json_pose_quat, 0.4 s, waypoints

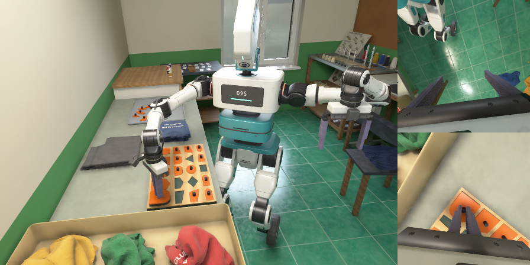R 618 -200 825, 0 0 -100, -50 -87 1, 13. L 320 430 1015, 0 0 -100, -35 94 0, 128. Base. Camera 1298 320 1529, -80 -39 -46, -41 91 -4
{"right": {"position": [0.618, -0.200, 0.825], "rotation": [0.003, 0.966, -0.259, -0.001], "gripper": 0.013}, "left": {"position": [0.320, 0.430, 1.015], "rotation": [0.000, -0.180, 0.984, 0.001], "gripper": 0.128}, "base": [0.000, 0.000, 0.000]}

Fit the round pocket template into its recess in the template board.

{"right": {"position": [0.618, -0.200, 0.810], "gripper": 0.006}}
